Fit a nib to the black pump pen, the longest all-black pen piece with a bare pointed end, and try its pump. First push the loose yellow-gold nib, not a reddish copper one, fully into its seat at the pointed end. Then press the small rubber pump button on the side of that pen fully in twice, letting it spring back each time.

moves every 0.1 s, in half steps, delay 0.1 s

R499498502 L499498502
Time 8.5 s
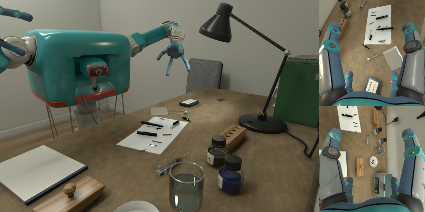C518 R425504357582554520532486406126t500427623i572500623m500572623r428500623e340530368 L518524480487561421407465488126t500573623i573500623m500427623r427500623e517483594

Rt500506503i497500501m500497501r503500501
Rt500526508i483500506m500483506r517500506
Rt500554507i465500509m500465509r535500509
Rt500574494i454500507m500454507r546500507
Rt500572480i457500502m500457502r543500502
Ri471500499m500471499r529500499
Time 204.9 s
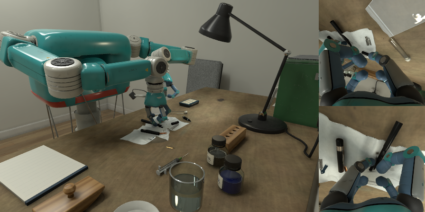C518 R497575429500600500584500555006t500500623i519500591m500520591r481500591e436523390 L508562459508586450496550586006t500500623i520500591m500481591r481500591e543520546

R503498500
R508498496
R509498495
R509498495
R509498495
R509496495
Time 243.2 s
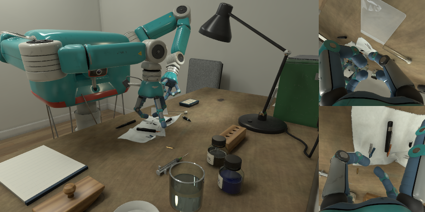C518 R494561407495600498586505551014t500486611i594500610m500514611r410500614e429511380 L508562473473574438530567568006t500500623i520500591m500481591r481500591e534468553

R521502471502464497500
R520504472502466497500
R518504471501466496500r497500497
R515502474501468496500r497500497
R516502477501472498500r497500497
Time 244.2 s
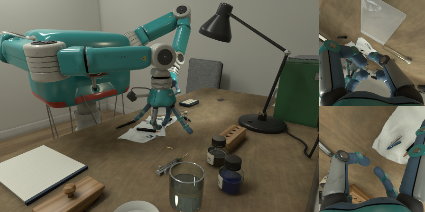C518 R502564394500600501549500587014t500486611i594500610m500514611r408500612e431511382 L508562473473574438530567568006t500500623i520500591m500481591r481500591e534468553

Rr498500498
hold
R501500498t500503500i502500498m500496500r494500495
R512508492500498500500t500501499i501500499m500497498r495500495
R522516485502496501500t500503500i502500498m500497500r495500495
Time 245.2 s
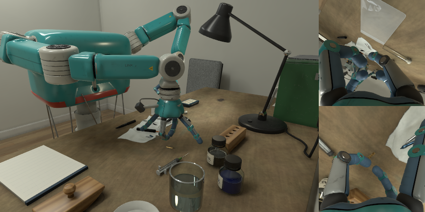C518 R508570390499600500546500589008t500489611i594500611m500510611r404500609e436514388 L508562474473574438530567568006t500500623i520500591m500481591r481500591e534468553

Rm500501501
Rt500501500i502500498
hold
R499498502
R499506502i502500498
R499514502
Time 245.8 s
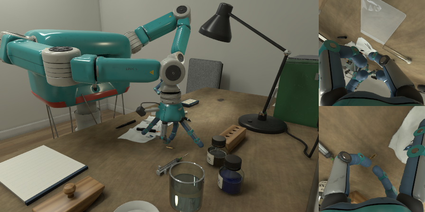C518 R508573390499600500546500589008t500489611i592500612m500511611r404500608e436515389 L508562473473574438530567568006t500500623i520500591m500481591r481500591e534468553

R499516502500502500500i502500498
R499514502i502500498
R499510502
R499508502
R499506502
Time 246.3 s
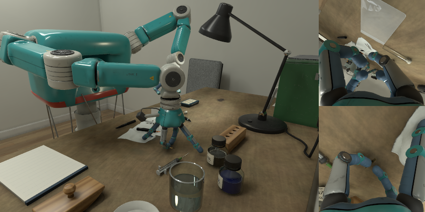C518 R508578390499600500547500588008t500489611i590500614m500511611r404500609e437518390 L508562473473574438530567568006t500500623i520500591m500481591r481500591e534468553

R500502500i504500497
R500500500i504500497
Ri504500496
Ri505500496
hold
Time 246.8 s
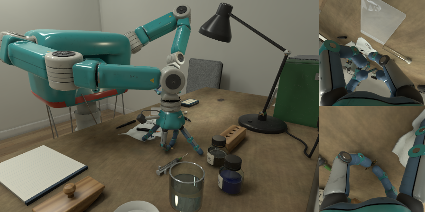C518 R509579390499600500547500588007t500490611i593500611m500510611r404500609e437518390 L508562473473574438530567568006t500500623i520500591m500481591r481500591e534468553

hold
R497498500
R497500500
hold
R499500502
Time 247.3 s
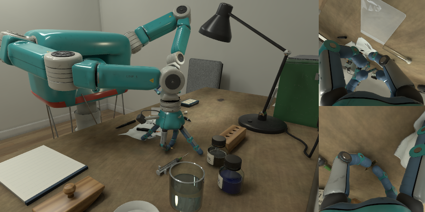C518 R508579390499600500547500588007t500490611i595500609m500510611r404500609e437518390 L508562474473574438530567568006t500500623i520500591m500481591r481500591e534468553

hold
Rm500501500
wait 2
R499500502t500503501i501500499m500497501
Rt500504501m500496501
Rt500504501
Rt500505500m500495500
Rt500501499m500498499
Rt500503497i499500500m500495496r502500502
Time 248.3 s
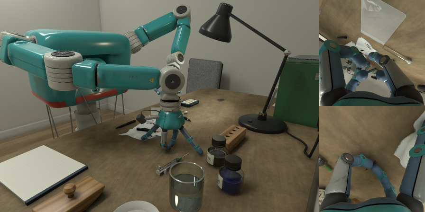C518 R508579390499600500547500588001t500493612i595500610m500508612r404500609e437518390 L508562474473574438530567568006t500500623i520500591m500481591r481500591e534468553

Ri497500503m500494495r505500504
R499494502t500504497i495500504r507500505e498494499
R499486502i495500504r506500505e500488497
R500480500r505500504e500486497
R499478502i496500503r506500504
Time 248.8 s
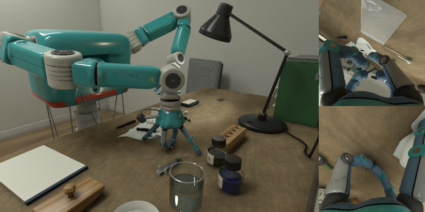C518 R508578390499600500547500588001t500493611i590500614m500508611r409500613e437517390 L508562473473574438530567568006t500500623i520500591m500481591r481500591e534468553

R499478502
R499480502
R499486502r504500503
R500492500r505500503
hold
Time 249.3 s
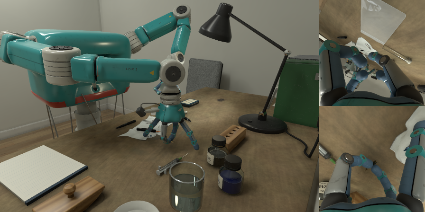C518 R508574390499600500547500588001t500493611i587500616m500508611r416500617e436515389 L508562473473574438530567568006t500500623i520500591m500481591r481500591e534468553

Rr501500500
Rr501500500
R496492505500502500500
R492482507500506500500
R489470507500510497500
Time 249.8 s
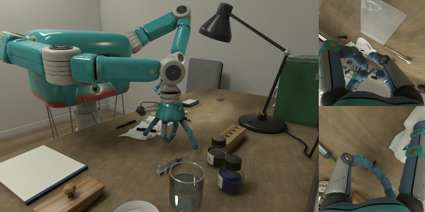C518 R508573390499600500548500588001t500493611i587500616m500508611r420500620e436514389 L508562473473574438530567568006t500500623i520500591m500481591r481500591e534468553

R487462510500512497500
R483462515500520500500
R477470520500528500500
R470482522500532500500
R468492521500534500500
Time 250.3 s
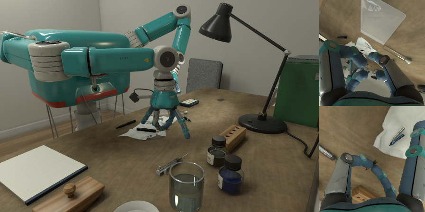C518 R504565394500600500564500577001t500493611i587500616m500508611r420500620e432511383 L508562474473574438530567568006t500500623i520500591m500481591r481500591e534468553

R468498521502536501500
R470498522502536501500
R468498521500536500500
R467498522500536500500e481500482
R467496522500536500500
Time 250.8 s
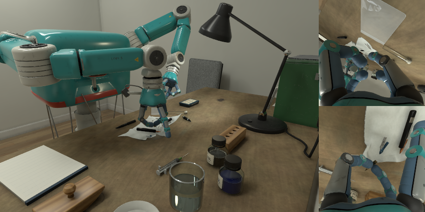C518 R495565399500600500586500551001t500493611i587500616m500508611r420500620e426513378 L508562474473574438530567568006t500500623i520500591m500481591r481500591e534468553

R470496522502536501500
R470498522502536501500
R470498522500536500500
R468498521500536500500
R468498521500536500500
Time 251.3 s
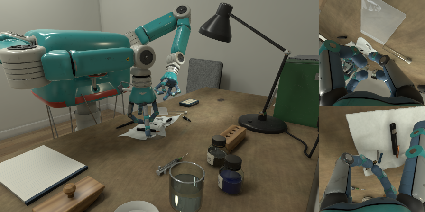C518 R487565405500600500598500520001t500493611i587500616m500508611r420500620e422514374 L508562473473574438530567568006t500500623i520500591m500481591r481500591e534468553

R467498522502536501500
R468498521502536501500
R470496522500536500500
R470496522500536500500
R468498521500536500500
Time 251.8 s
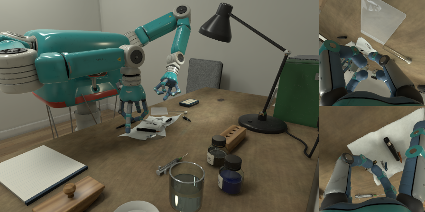C518 R479565410500600500599500489001t500493611i587500616m500508611r420500620e418516371 L508562473473574438530567568006t500500623i520500591m500481591r481500591e534468553

R467498522499536502500
R466500524500536503500
R466504527502536501500
R464510530500534500500e491508495
R461514533500532500500
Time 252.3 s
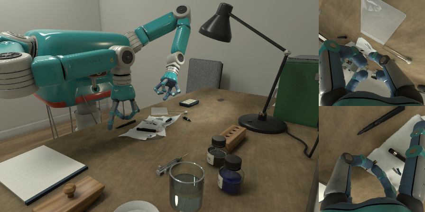C518 R470565416499600500590501456001t500493611i587500616m500508611r420500620e415518370 L508562474473574438530567568006t500500623i520500591m500481591r481500591e534468553

R465512531500528500500
R473510525500524500500
R481508518500516500500
R484506513500512500500
R490502510
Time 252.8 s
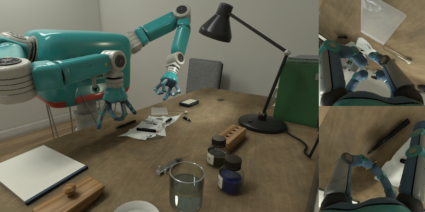C518 R462569424500600500576500435001t500493611i587500616m500508611r420500620e414521370 L508562474473574438530567568006t500500623i520500591m500481591r481500591e534468553

R496500505500502500500
R499498502
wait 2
R500502503
R502508504500502503500
R503512505501502506500
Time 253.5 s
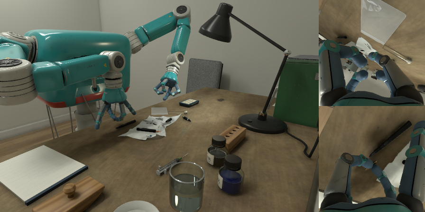C518 R461570425500600500575500434001t500493611i587500616m500508611r420500620e414522370 L508562474473574438530567568006t500500623i520500591m500481591r481500591e534468553

R503514505502502507500
R503512505
R502508504502502504500
R502504504
hold
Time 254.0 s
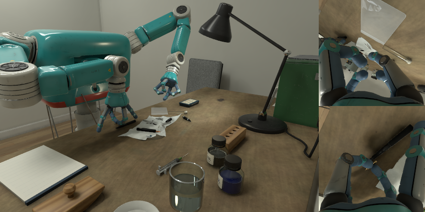C518 R462574426495600502573505432001t500493611i587500616m500508611r420500620e415524372 L508562474473574438530567568006t500500623i520500591m500481591r481500591e534468553

R499498502
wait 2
R497498500
R497500500
R498502499
R498502499
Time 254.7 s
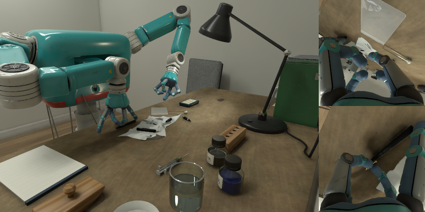C518 R462575426494600502573505432001t500493611i587500616m500508611r420500620e416525372 L508562474473574438530567568006t500500623i520500591m500481591r481500591e534468553

R497502500
R497502500
R497500498
R497500498
R496500499
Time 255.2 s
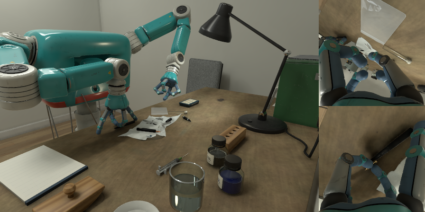C518 R462576425494600502573505432001t500493611i587500616m500508611r420500620e415525372 L508562474473574438530567568006t500500623i520500591m500481591r481500591e534468553

hold
R497500500
R496500499
hold
hold
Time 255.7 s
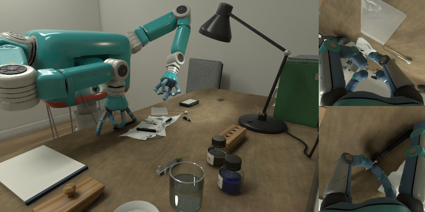C518 R461576425494600502573505432001t500493611i587500616m500508611r420500620e414526371 L508562474473574438530567568006t500500623i520500591m500481591r481500591e534468553

R500498500
hold
hold
hold
R499496502
R499490502
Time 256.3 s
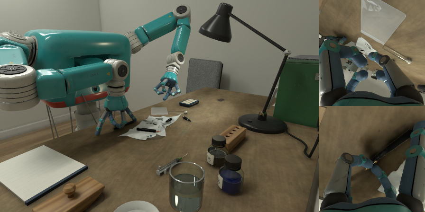C518 R461576425494600502573505432001t500493611i587500616m500508611r420500620e414526371 L508562474473574438530567568006t500500623i520500591m500481591r481500591e534468553

R499484502
R497476498
R492474494
R480478487501500496500
R465486477505500491500
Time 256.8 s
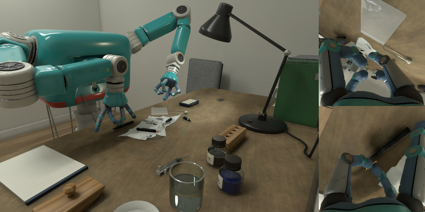C518 R460572424494600502573505432001t500493611i587500616m500508611r420500620e414523370 L508562474473574438530567568006t500500623i520500591m500481591r481500591e534468553

R443492463508502486500
R428494453510504485500
R432494457510502485500
R446496468507502488500
R463500479506502492500
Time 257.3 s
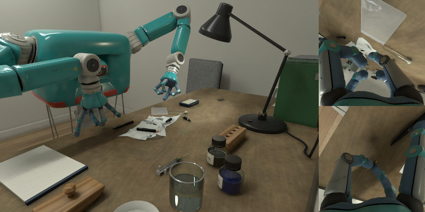C518 R446570414507599509572501431001t500493611i587500616m500508611r420500620e389523360 L508562473473574438530567568006t500500623i520500591m500481591r481500591e534468553

R480504487504500495500
R491508495
R500510503
R507510508
R510510510
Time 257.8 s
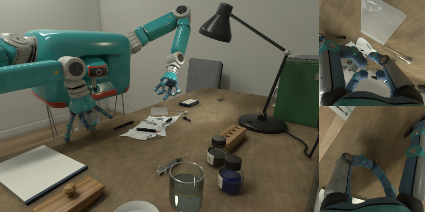C518 R441572411511599512572500431001t500493611i587500616m500508611r420500620e379523359 L508562474473574438530567568006t500500623i520500591m500481591r481500591e534468553

R510506513
R510504513
R512504514
R513506516
R513508516
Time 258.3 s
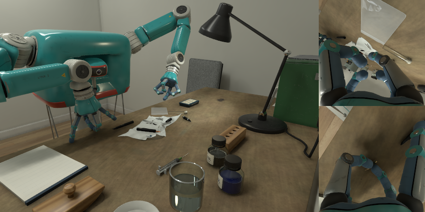C518 R444574414511599512572500431001t500493611i587500616m500508611r417500618e384526360 L508562474473574438530567568006t500500623i520500591m500481591r481500591e534468553

R512510514
R512510514r506500503
R512510514r506500504
R510510513r506500504
R510510510r505500504
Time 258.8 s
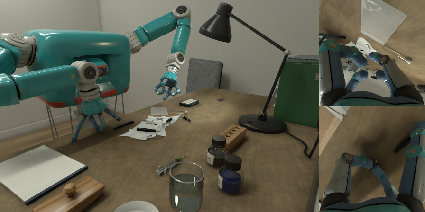C518 R447576418510599510572500431001t500493611i587500616m500508611r407500610e390528362 L508562474473574438530567568006t500500623i520500591m500481591r481500591e534468553

R507508508r505500504
Rr505500505
hold
Rr506500505
hold
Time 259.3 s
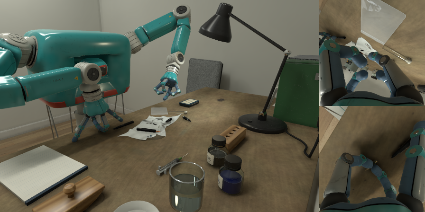C518 R449577419510599510572500431001t500493611i587500616m500508611r400500605e392529363 L508562474473574438530567568006t500500623i520500591m500481591r481500591e534468553

R502504504504500495500r507500507
R507506508507500495500r508500508
R508508512508500493500
R508508512508500493500r508500507
R507510511
